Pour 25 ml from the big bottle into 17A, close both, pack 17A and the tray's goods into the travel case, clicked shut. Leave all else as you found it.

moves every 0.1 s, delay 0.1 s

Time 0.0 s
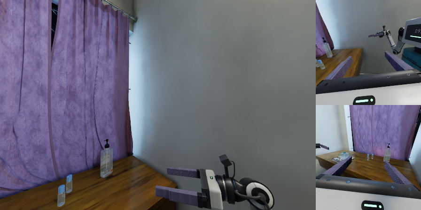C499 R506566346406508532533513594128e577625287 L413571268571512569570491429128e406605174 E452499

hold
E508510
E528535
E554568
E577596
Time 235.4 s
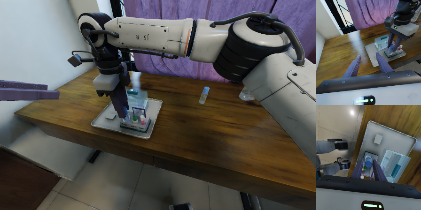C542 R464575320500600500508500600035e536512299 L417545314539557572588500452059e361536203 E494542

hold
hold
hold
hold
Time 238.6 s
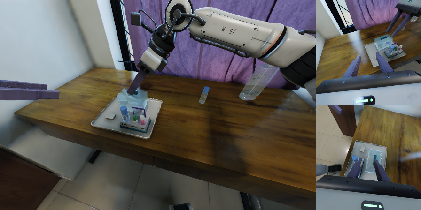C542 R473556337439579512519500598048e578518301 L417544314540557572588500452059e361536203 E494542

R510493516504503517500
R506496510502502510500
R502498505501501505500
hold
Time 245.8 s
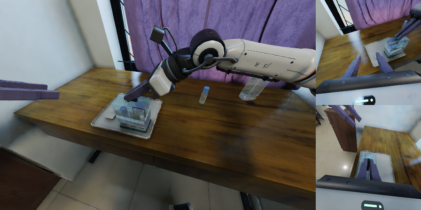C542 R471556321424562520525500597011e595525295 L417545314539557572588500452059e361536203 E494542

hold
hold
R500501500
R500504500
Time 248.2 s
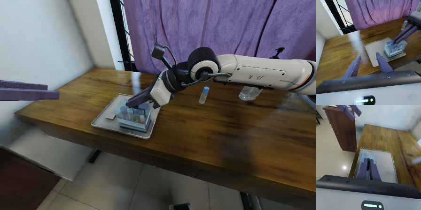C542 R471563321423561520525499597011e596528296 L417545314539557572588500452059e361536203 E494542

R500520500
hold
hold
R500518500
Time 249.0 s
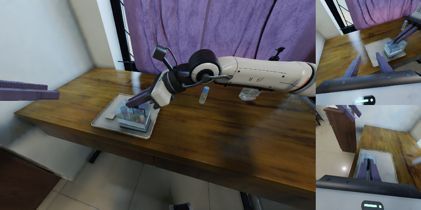C542 R471563321422559520525499597011e597529295 L417545314539557572588500452059e361536203 E494542

R500502500499500497529
R501501500
hold
hold
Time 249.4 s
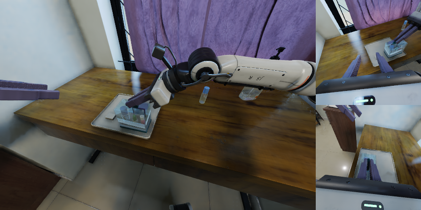C542 R471563321423560520525500597011e597529295 L417545314539557572588500452059e361536203 E494542

hold
hold
hold
hold
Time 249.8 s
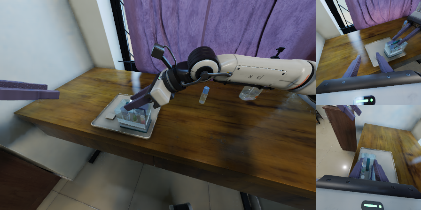C542 R471563321424562520525500597040e596528295 L417545314539557572588500452059e361536203 E494542

R501497499
R504493499
R509486498
R513480496
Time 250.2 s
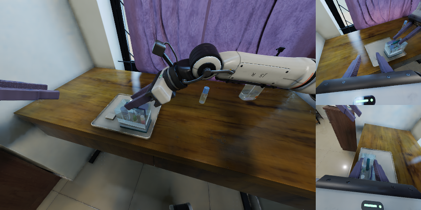C542 R473560321424562520525500597040e598527294 L417545314540557572588500452059e361536203 E494542

R518476494
R523474492
R529474489
R532475486
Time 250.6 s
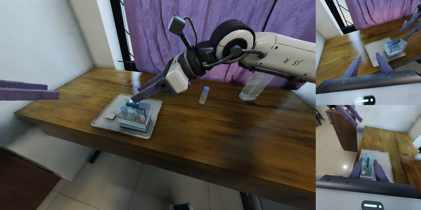C542 R482550318424562520525500597040e603525290 L417545314540557572588500452059e361536203 E494542

R532478486e525494476
R529482488
R520488491
R512493495
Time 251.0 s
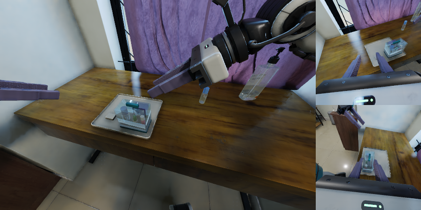C542 R495541312424562520525499597040e614523280 L417545314540557572588500452059e361536203 E494542

R505497498
hold
R500500500
hold
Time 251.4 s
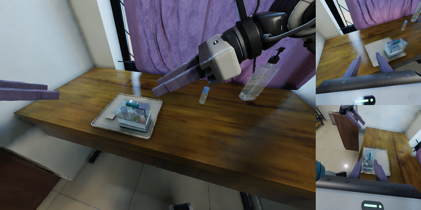C542 R497540311424562520525500597040e616523278 L417545314539557572588500452059e361536203 E494542

hold
hold
hold
hold
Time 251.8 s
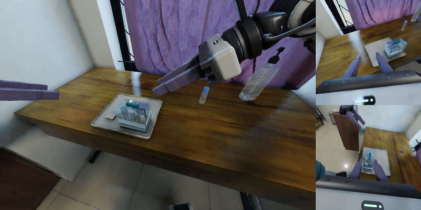C542 R497540311424562520525500597040e616523278 L417545314539557572588500452059e361536203 E494542

hold
hold
hold
hold
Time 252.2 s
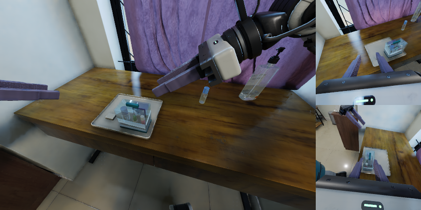C542 R497540311424562520525500597040e616523278 L417545314539557572588500452059e361536203 E494542

hold
hold
hold
hold
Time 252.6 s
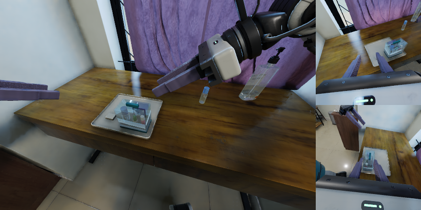C542 R497540311424562520525500597040e616523278 L417545314539557572588500452059e361536203 E494542

hold
hold
hold
hold
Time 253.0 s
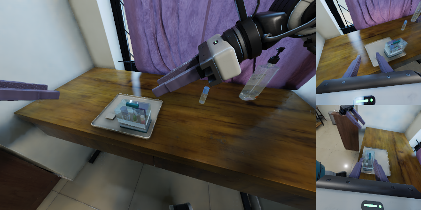C542 R497540311424562520525500597040e616523278 L417545314539557572588500452059e361536203 E494542

hold
hold
hold
hold
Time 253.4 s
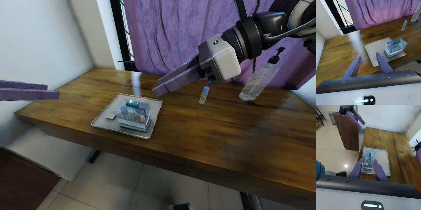C542 R497540311424562520525500597040e616523278 L417545314539557572588500452059e361536203 E494542

hold
hold
hold
hold
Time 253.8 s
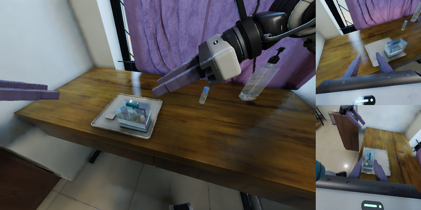C542 R497540311424562520525500597040e616523278 L417545314539557572588500452059e361536203 E494542

hold
hold
hold
hold
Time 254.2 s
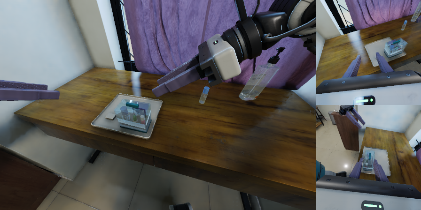C542 R497540311424562520525500597040e616523278 L417545314539557572588500452059e361536203 E494542

hold
hold
hold
hold
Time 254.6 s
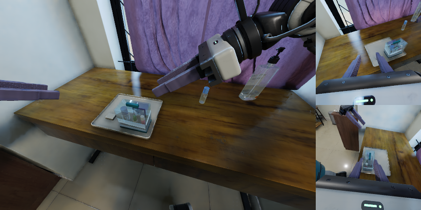C542 R497540311424562520525500597040e616523278 L417545314539557572588500452059e361536203 E494542

hold
hold
hold
hold
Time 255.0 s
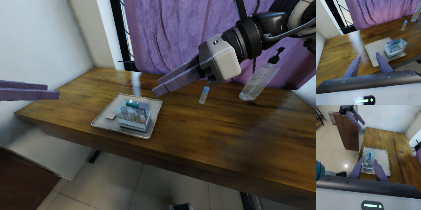C542 R497540311424562520525500597040e616523278 L417545314539557572588500452059e361536203 E494542

hold
hold
hold
hold
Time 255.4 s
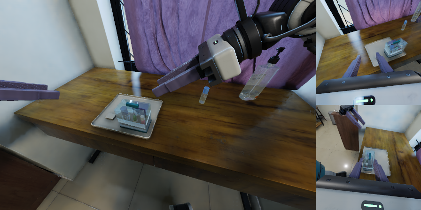C542 R497540311424562520525500597040e616523278 L417545314539557572588500452059e361536203 E494542

hold
hold
hold
hold
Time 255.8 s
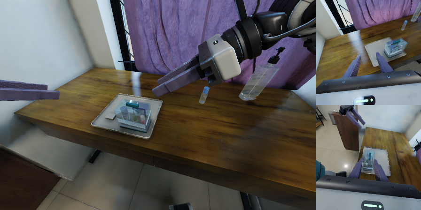C542 R497540311424562520525500597040e616523278 L417545314539557572588500452059e361536203 E494542

hold
hold
hold
hold
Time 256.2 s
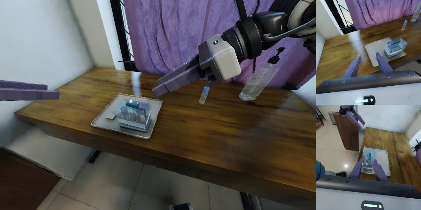C542 R497540311424562520525500597040e616523278 L417545314539557572588500452059e361536203 E494542

hold
hold
hold
hold
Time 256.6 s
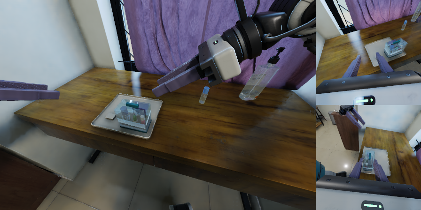C542 R497540311424562520525500597040e616523278 L417545314539557572588500452059e361536203 E494542

hold
hold
hold
hold
